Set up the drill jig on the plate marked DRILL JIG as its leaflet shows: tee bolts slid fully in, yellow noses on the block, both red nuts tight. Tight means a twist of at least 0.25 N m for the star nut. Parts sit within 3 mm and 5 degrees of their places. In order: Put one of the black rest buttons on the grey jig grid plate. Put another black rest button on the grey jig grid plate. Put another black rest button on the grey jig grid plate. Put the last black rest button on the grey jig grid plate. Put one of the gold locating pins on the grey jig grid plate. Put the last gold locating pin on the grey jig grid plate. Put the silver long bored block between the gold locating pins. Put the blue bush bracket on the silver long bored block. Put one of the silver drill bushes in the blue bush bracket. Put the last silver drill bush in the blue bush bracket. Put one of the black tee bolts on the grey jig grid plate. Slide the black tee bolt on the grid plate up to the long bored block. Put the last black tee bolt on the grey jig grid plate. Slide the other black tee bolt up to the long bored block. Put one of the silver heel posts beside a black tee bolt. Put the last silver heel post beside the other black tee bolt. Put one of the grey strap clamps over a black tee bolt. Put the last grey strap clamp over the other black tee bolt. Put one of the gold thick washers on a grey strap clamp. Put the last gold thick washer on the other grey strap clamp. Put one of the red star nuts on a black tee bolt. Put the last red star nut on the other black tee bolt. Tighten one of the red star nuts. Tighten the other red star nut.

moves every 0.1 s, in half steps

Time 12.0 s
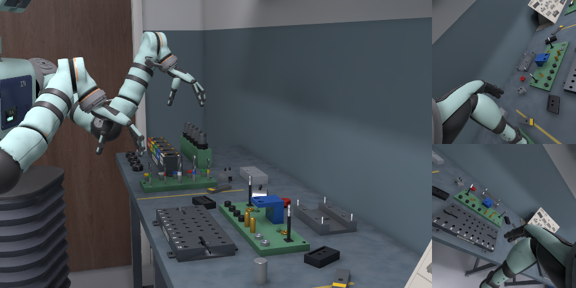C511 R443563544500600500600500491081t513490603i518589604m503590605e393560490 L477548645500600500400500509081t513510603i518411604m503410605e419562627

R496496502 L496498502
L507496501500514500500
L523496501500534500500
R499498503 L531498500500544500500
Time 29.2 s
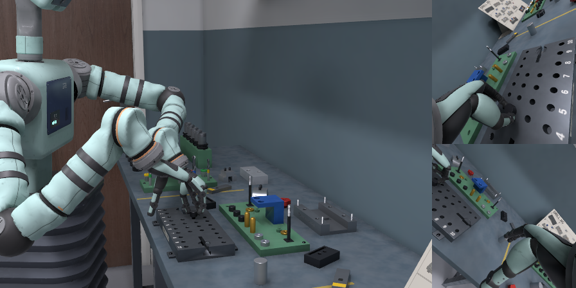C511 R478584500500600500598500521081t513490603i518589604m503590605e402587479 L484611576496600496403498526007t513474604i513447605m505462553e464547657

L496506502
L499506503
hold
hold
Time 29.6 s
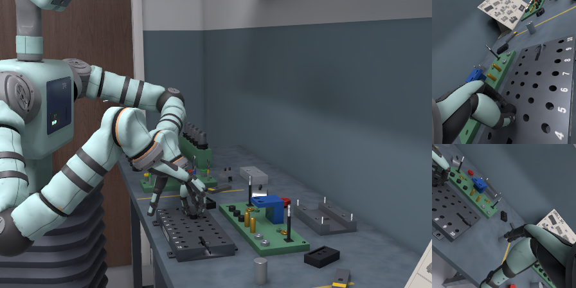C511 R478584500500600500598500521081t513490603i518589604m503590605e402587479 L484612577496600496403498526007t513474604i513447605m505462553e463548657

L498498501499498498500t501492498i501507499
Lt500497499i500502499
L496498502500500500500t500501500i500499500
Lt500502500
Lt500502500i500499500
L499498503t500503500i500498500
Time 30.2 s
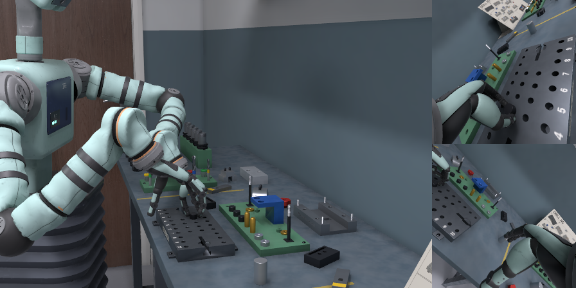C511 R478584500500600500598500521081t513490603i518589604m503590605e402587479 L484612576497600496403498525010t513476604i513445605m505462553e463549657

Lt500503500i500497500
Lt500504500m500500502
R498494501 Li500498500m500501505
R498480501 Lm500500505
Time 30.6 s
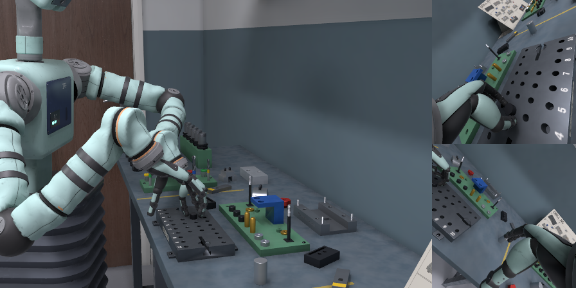C511 R478584500500600500598500521081t513490603i518589604m503590605e402587479 L484612577497600496403498525015t512480604i513442605m505463555e463549657

R497466504 Li500499500m500500505
R497464504 Li500499500m500500502
R496468502 Lm500500502
R496480502 Lm500500502
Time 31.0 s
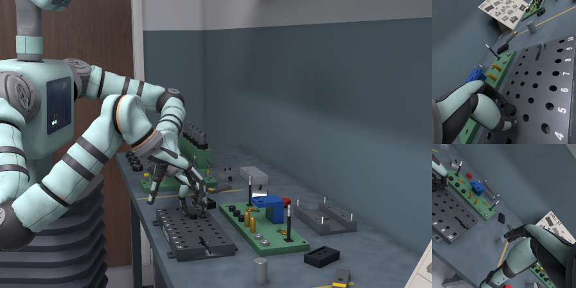C511 R478578500500600500598500521081t513490603i518589604m503590605e405581474 L484612577497600496403498525016t512480604i513441605m506463560e463549657

hold
R499496503 Lm500500502
hold
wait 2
R498496505
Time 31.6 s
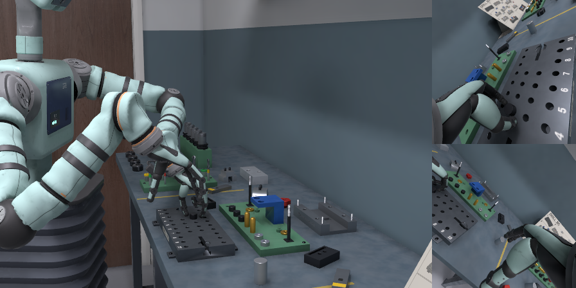C511 R478577500500600500598500521081t513490603i518589604m503590605e405581474 L484612577497600496403498525016t512480604i513440605m506463562e463549657

R503492514499496498500
R510486528498492496500e520488499
R518480547497486495500e529474492
R522474563495482496500e540460486
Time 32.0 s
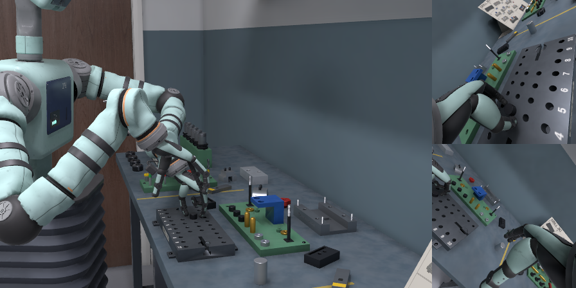C511 R481575506502600498596499527081t513490603i518589604m503590605e409578473 L484612577497600496403498525016t512480604i513440605m506463562e463549657

R522472577495478494500e547448482
R518476583492476493500e548436480
R511482582491474496500e547424478
R506490573490476498500e543412478
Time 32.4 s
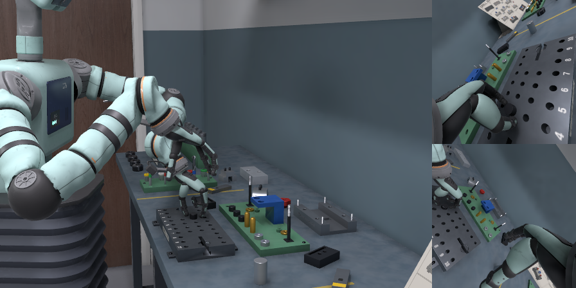C511 R486570523506600492590498544081t513490603i518589604m503590605e420563468 L485612577497600496403498525016t512480604i513440605m506463562e463549657

R502500560490480498500e534404478
R497508538489484501500e525392478
R493514513490492503500e511388478
R494518488493500504500e497392481
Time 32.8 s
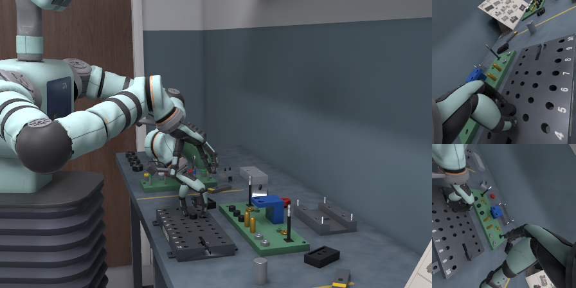C511 R486573531507598483585503553081t513490603i518589604m503590605e425540463 L484612577497600496403498525016t512480604i513440605m506463562e463549657

R493516465496506505500e482396482
R492512446498512505500e468402483
R488508434503516505500e456412485 Le501494497
R487504428508520503500e448424486
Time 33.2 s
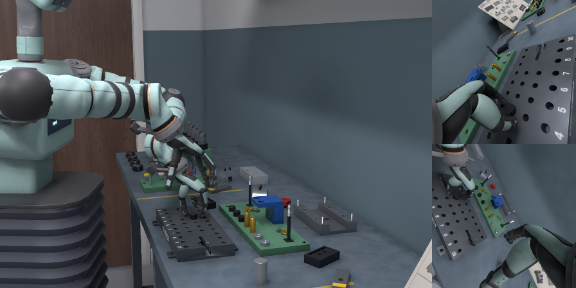C511 R484577520502598481588507546081t513490603i518589604m503590605e419518459 L484612577497600496403498525016t512480604i513440605m506463562e463548657

R485500427510522502500e443438487
R481498433512524501500e448458491
R482496444515522499500e448470491
R483496455515520499500e452480491
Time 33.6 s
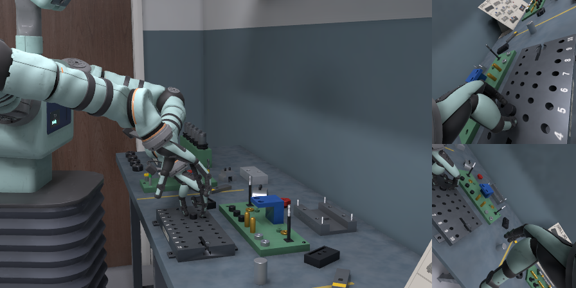C511 R481577505499600491595503531081t513490603i518589604m503590605e406507457 L484612576497600496403498525016t512480604i513440605m506463562e463548657

R484496465512516498500e464484496
R485498476511512499500
R488498486506508499500
R495496494502504499500
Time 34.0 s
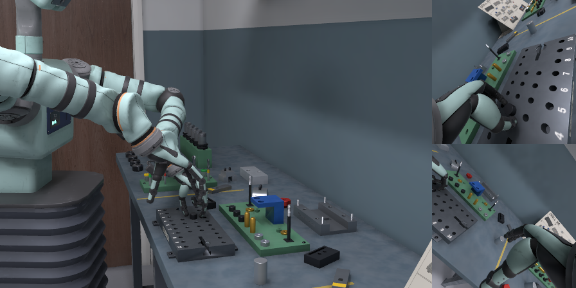C511 R478577499500600500598500521081t513490603i518589604m503590605e398505456 L484612577497600496403498525016t512480604i513440605m506463562e463548657

hold
hold
L502476504500498500500t500502500i500499500
L513456507502494499500
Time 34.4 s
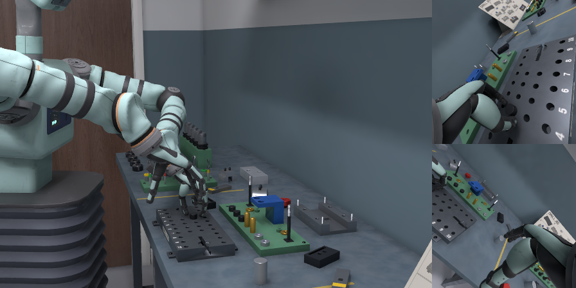C511 R478577499500600500598500521081t513490603i518589604m503590605e398506456 L485611577497600496403498524016t512481604i513440605m506463562e464547657

L541458519504488498500
L568468532504484498500
L583478538503480496500
L586488541503478496500
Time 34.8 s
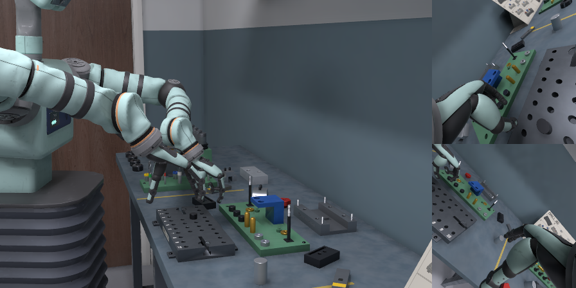C511 R478577499500600500598500521081t513490603i518589604m503590605e398505456 L498604582499600498401499513018t512482604i513439605m506463562e465542659

L581504539504480498500e502496495
L568518532504484498500e502504486
L541528519503490496500
L514530509501494497500
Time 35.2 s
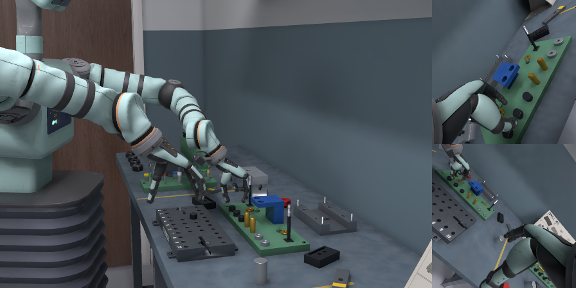C511 R479577499500600500598500521081t513490603i518589604m503590605e398505456 L513608589499600500400499501018t512482604i513439605m506463562e465543657

L499520503
hold
hold
hold
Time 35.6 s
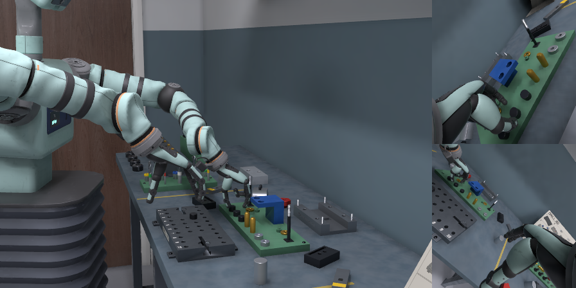C511 R478577499500600500598500521081t513490603i518589604m503590605e398505456 L514610589500600500400500499018t512482604i513439605m506463562e464544656

L499508503
L497520504
L496520502
L496514502
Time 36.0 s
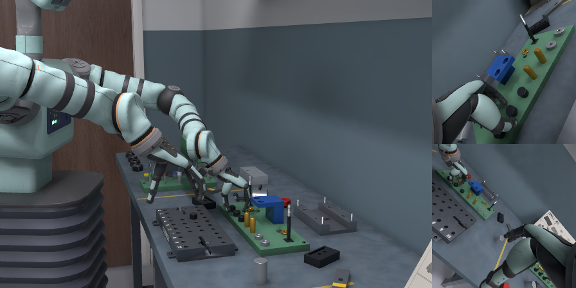C511 R478577499500600500598500521081t513490603i518589604m503590605e398505456 L513614589500600500400500500018t512482604i513439605m506463562e464547656

hold
hold
L499498503
hold
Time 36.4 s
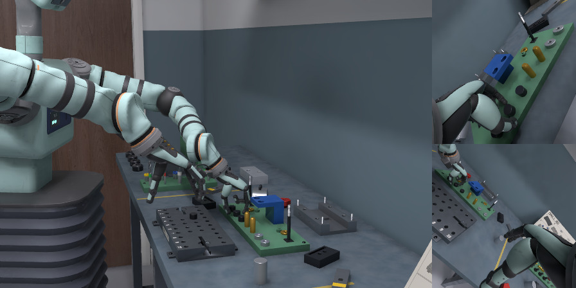C511 R478577499500600500598500521081t513490603i518589604m503590605e398505456 L513615589500600500400500500018t512482604i513439605m506463562e464547656

Lt500498500i500502500
L498496501t500496500i500504500
Li500504500
Lt500496500i500504500
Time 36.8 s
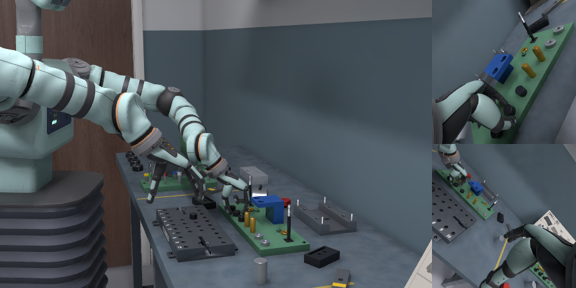C511 R478577499500600500598500521081t513490603i518589604m503590605e398505456 L514615589500600500400500500013t512479604i513443605m506463562e464547655

Lt500497500i500504500
Lt500497500i500504500
Lt500497500i500505500
Lt500497500i500503500
Lt500499500
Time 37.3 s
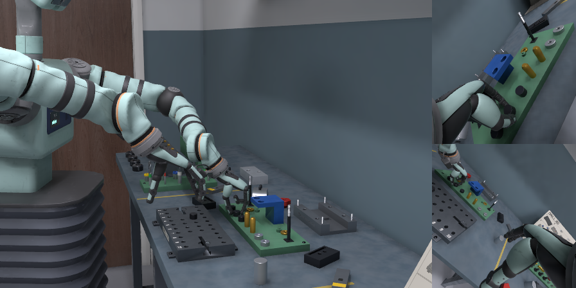C511 R478577499500600500598500521081t513490603i518589604m503590605e398505456 L514615589500600500400500500009t513476604i513446606m506463562e464547655

Lt500495499i501506498m500500499
Lt501491497i502510496m500500497
Lt501490497i502510496
Lt501490497i502511497m500500497
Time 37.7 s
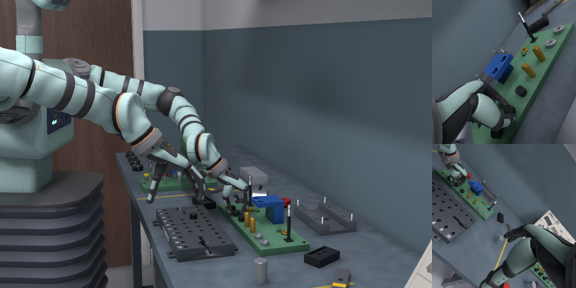C511 R478577499500600500598500521081t513490603i518589604m503590605e398505456 L514615589500600500400500500007t513475604i513448605m506463560e464547655

L496494502m500500497
L496484502
L498472501m500500497
L496464500
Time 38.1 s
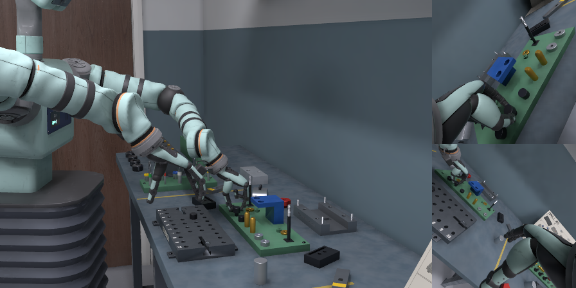C511 R478577499500600500598500521081t513490603i518589604m503590605e398505456 L514612589500600500400500500007t513475604i514448605m506463556e464546656

L491460496
L478458471m500500498
L463462447e509480461
L451474431e508488446
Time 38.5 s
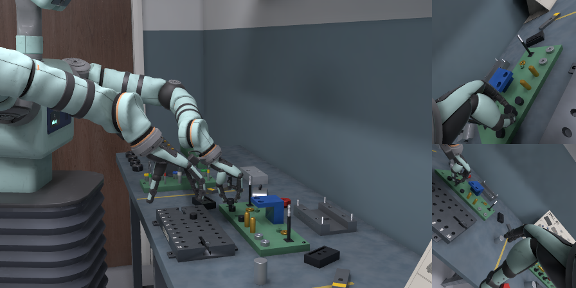C511 R478577499500600500598500521081t513490603i518589604m503590605e398505456 L508604580500600500400500500007t513475604i514448605m506463554e465542653

L443484421m500499498e504498435
L442488419e500502430
L443490421e496502428
L446498427e492506428
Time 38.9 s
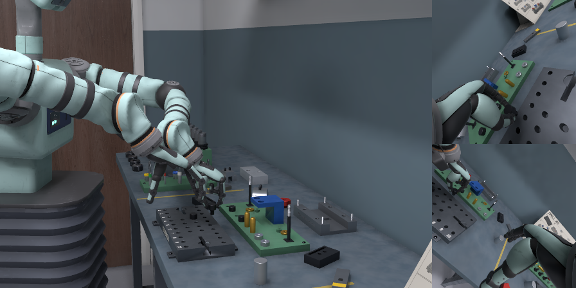C511 R478577499500600500598500521081t513490603i518589604m503590605e398506456 L496602562500600500400500499008t513475604i514448605m506462552e466541637

L453508436
L470520459499500498500
L485526483
L492516497
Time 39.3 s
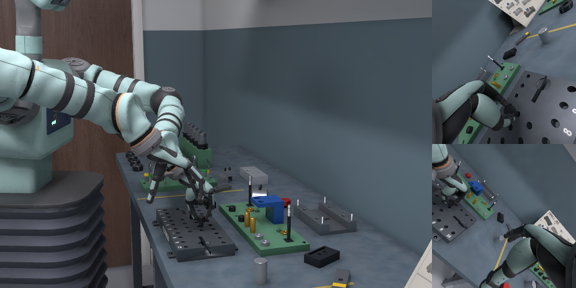C511 R478577499500600500598500521081t513490603i518589604m503590605e398506456 L490607554500600500400500499008t513475604i514448605m506462552e463545627

hold
L499498503
hold
hold
L499498503
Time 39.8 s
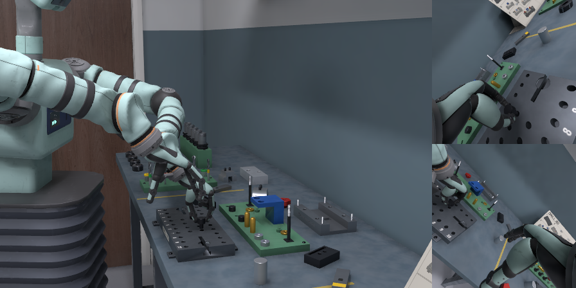C511 R478577499500600500598500521081t513490603i518589604m503590605e398506456 L490608554500600500400500499008t513475604i514448605m506462552e463545627

L501500502
L501504502
L499506503t502490498i501510497
L497506504
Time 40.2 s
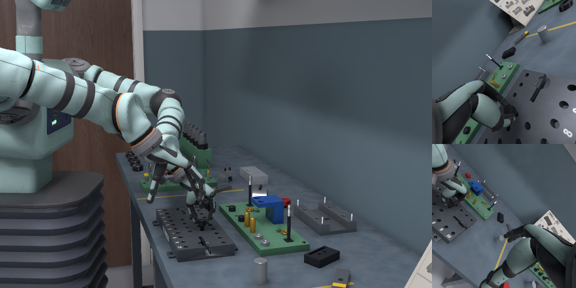C511 R478577499500600500598500521081t513490603i518589604m503590605e398506456 L491609554500600500400500500008t513475604i514448605m506462552e463546627

L497506504
L499508503
L498508501
L496506502
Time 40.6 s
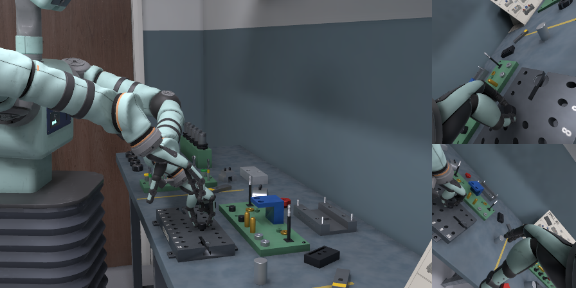C511 R478577499500600500598500521081t513490603i518589604m503590605e398506456 L491611554500600500400500499008t513476604i513448605m506462552e462548627

L497504504
L499502503
hold
hold
Lt501495499i501505499
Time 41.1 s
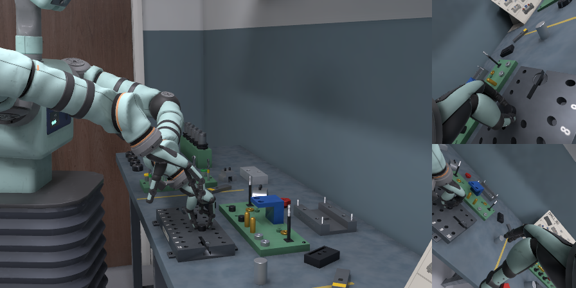C511 R478577499500600500598500521081t513490603i518589604m503590605e398506456 L491612554500600500400500499009t513477605i513447606m506462552e462548627

Lt500501500i500501500
Li500499500
Lt500502500i500499500
Lt500502500i500498500
Lt500503500i500497500
Lt500504500i500494500m500501504
Lt500503500m500502506
